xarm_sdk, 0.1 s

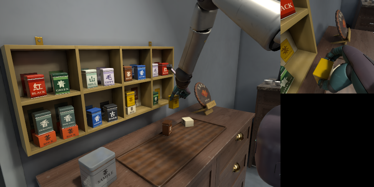R 642 -333 990, 58 -1 -81, -3 -100 0, 47, tips 15 16 124, 24 79 125, 6 78 125, -10 42 56, -22 42 51. Base. Camera 99 472 1241, 70 -68 -22, -70 -71 -4
arm.set_servo_cartesian([642.5, -332.9, 990.5, -180.0, -35.6, -1.5])
arm.set_gripper_position(420)
arm.move_thumb(14.7, 15.7, 124.5)
arm.move_index(24.0, 78.6, 125.5)
arm.move_middle(6.5, 77.6, 125.0)
arm.move_ring(-10.0, 42.4, 55.8)
arm.move_little(-21.9, 42.0, 50.8)
base.move(0.0, 0.0, 0.0)

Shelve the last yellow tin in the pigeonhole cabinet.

arm.set_servo_cartesian([656.8, -343.3, 1018.2, -180.1, -35.8, -4.9])
arm.set_gripper_position(288)
arm.move_thumb(15.9, 31.7, 122.3)
arm.move_index(22.5, 70.5, 124.5)
arm.move_middle(6.2, 69.3, 123.1)
arm.move_ring(-10.6, 41.9, 56.4)
arm.move_little(-21.2, 41.2, 51.4)
base.move(0.0, -0.1, 0.0)
